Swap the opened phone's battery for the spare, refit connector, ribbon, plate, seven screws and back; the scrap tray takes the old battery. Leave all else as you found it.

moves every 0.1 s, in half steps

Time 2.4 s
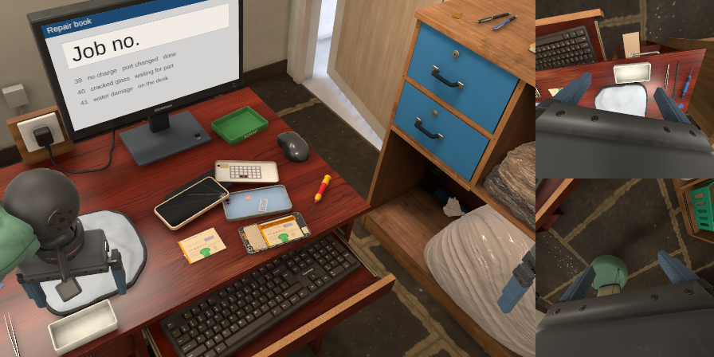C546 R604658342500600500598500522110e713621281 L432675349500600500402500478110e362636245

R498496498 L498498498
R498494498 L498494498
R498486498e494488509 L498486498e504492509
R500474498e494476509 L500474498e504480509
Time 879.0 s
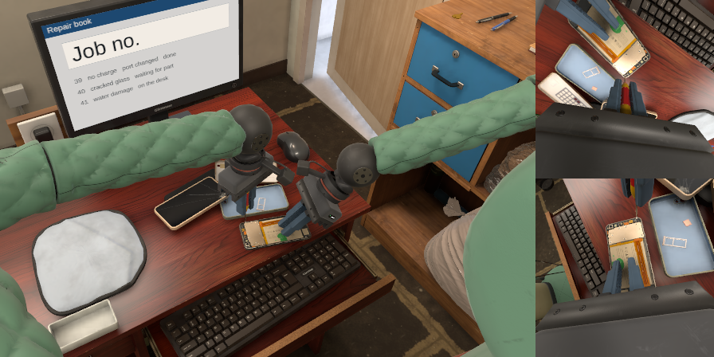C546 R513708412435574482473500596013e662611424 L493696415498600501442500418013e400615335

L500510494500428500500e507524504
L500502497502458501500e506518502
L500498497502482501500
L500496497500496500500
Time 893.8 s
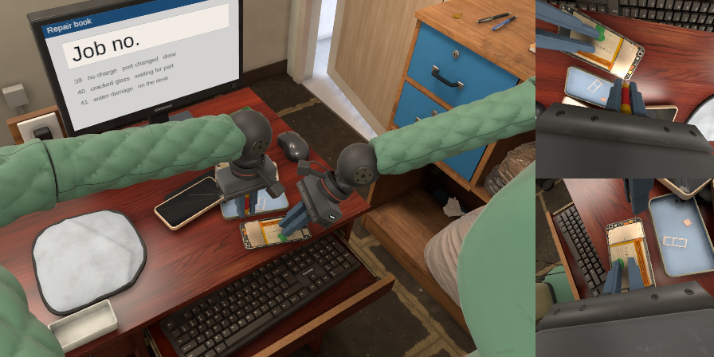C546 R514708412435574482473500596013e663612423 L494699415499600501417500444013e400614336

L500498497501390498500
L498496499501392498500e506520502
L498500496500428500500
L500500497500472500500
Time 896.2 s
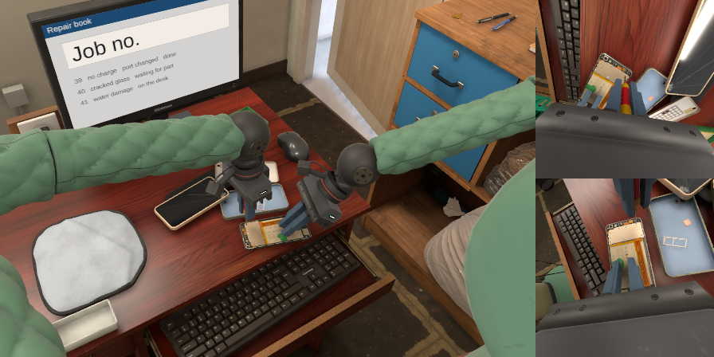C546 R514708412435574482473500596013e663612424 L494700415502600500451501587013e401607337

L498504496502614501500
L497504497500614500500e508498507
L497504497500612500500
L497504497502614501500e509494511
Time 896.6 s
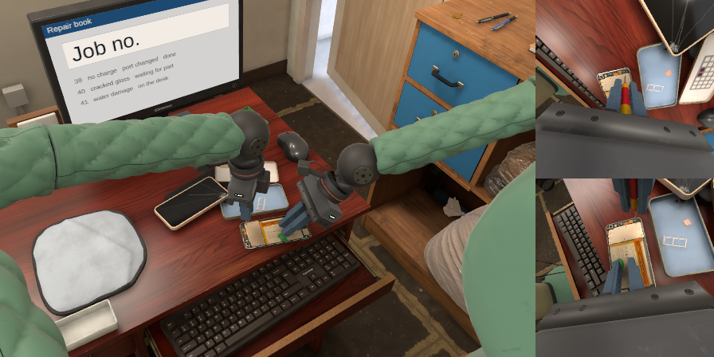C546 R514708412435574482473500596013e662611424 L494700415502600499530501595013e401605338

Re490510505 L497504497502614501500
L497504497502614501500
L497504497502614501500
L497504497502614501500e509504508
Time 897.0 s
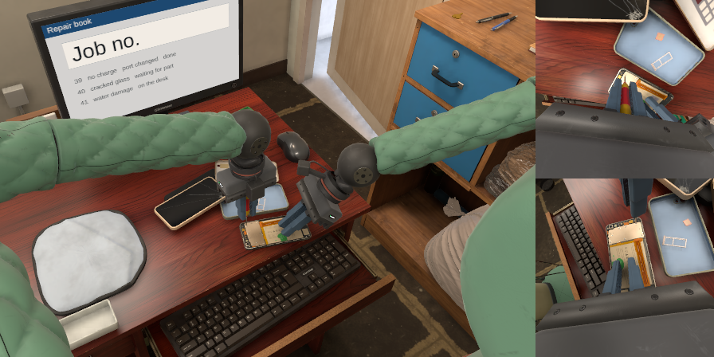C546 R514708412435573482473500596013e663612424 L494700415501600498585500552013e402603339

L497504497500614500500
L497504497500610500500e509496511
L498504499500572500500
L498504499502530501500
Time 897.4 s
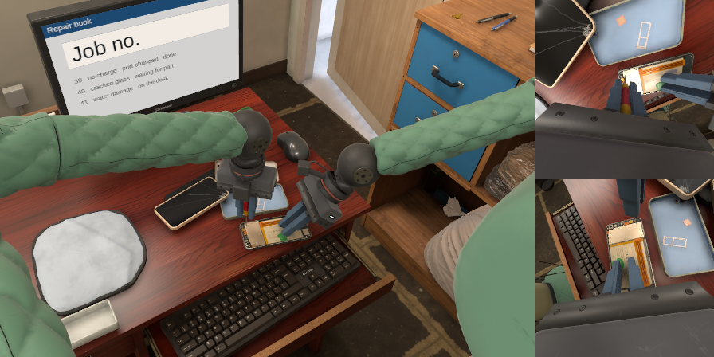C546 R514708412435574482473500596013e663613423 L494700415500600498597500474013e403601340

hold
hold
hold
L498498499
L498494499500494500500
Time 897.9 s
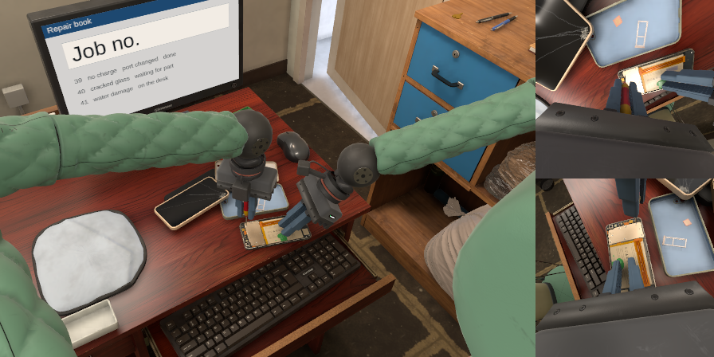C546 R514708412435574482473500596013e663613423 L494700415499600498596500472013e403601340

L498492499500456500500
L500494497500412500500e502510501
L501496496502392501500
L501496498502388501500e502512501
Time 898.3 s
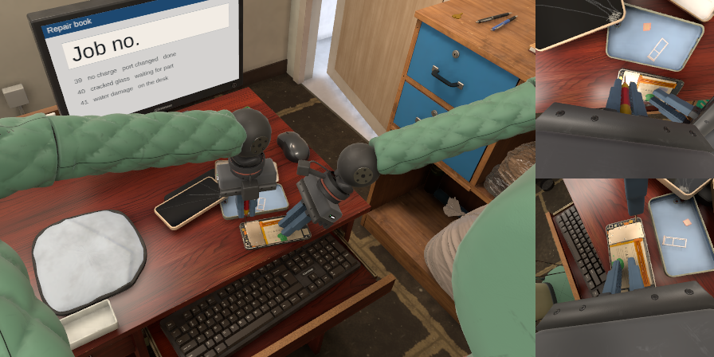C546 R514708412435574482473500596013e663612423 L494699415500600498595500533013e402601339

L501498498500390500500
L501498498501386498500e500512500
L501498498500386500500
L500496500500390500500
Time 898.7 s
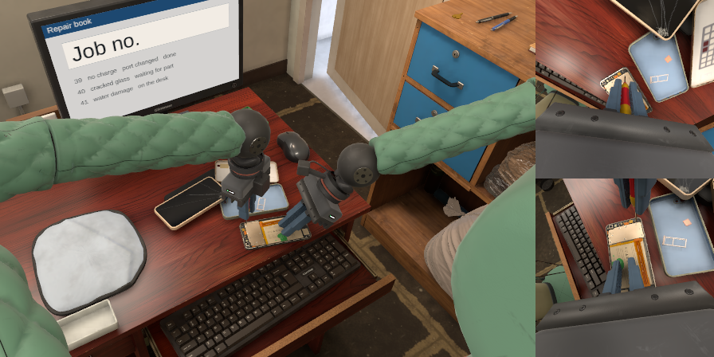C546 R514708412435574482473500596013e663613423 L494699415502600499540500591013e402603338

L498498499500388500500e502514501
L498498499500388500500
L498496499500388500500e502514501
L498498499500386500500
